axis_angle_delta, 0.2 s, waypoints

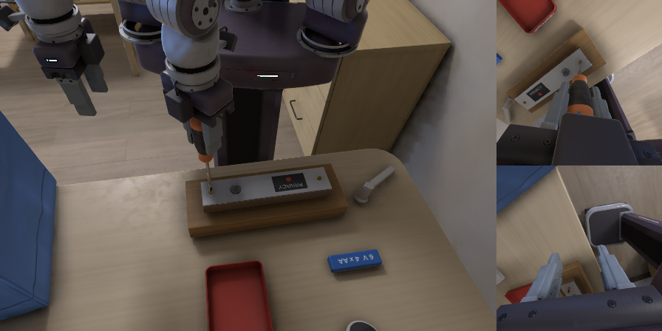R 277 -238 247, -1 0 -100, -100 -3 1, 52. L 345 -26 234, 0 1 -100, -55 -84 -1, 30. Base. Camera 694 69 621, -62 -4 -79, -9 100 2

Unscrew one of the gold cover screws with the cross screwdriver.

right position: 0.0 0.0 0.0
left position: 0.0 0.0 0.0; rotation: 0.00 0.00 -1.00 29.5; gripper: 2.1
base: 0.0 0.0 0.0
